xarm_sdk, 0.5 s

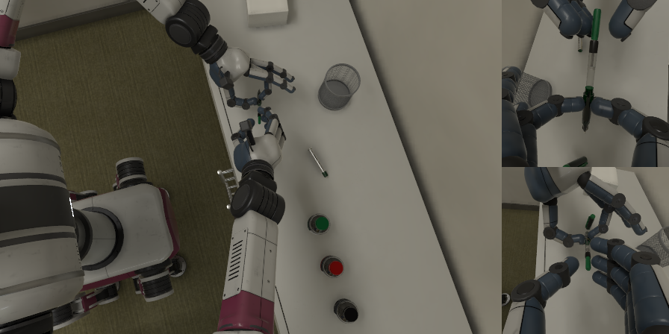R 589 93 136, 24 78 -58, 95 -8 29, 14, tips 0 -17 145, 23 15 147, 0 15 147, -23 15 147. L 617 155 89, 49 -63 -60, -83 -13 -54, 5, tips 0 14 128, 23 -78 145, 0 -8 130, -23 -77 145. Camera 505 -141 918, 5 18 -98, 96 -27 0
right.set_servo_cartesian([589.2, 92.5, 136.1, 153.4, -49.8, 106.2])
right.set_gripper_position(92)
right.move_thumb(0.0, -16.7, 145.2)
right.move_index(23.0, 14.7, 146.8)
right.move_middle(0.0, 14.8, 146.9)
right.move_ring(-23.0, 14.7, 146.8)
left.set_servo_cartesian([617.0, 154.9, 88.8, -137.9, -36.1, -109.1])
left.set_gripper_position(31)
left.move_thumb(0.0, 14.4, 128.3)
left.move_index(23.0, -77.9, 145.1)
left.move_middle(0.0, -7.9, 130.0)
left.move_ring(-23.0, -77.5, 145.0)

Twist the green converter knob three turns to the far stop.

right.set_servo_cartesian([590.1, 93.7, 138.1, 223.7, -36.4, 14.9])
right.set_gripper_position(93)
right.move_thumb(0.0, -16.8, 145.2)
right.move_index(23.0, 14.5, 146.8)
right.move_middle(0.0, 15.4, 147.0)
right.move_ring(-23.0, 14.2, 146.1)
left.set_servo_cartesian([617.1, 154.9, 89.0, -137.9, -36.1, -109.1])
left.set_gripper_position(0)
left.move_thumb(0.0, 11.2, 126.3)
left.move_index(23.0, -78.0, 145.4)
left.move_middle(0.0, -3.3, 127.5)
left.move_ring(-23.0, -77.2, 145.1)
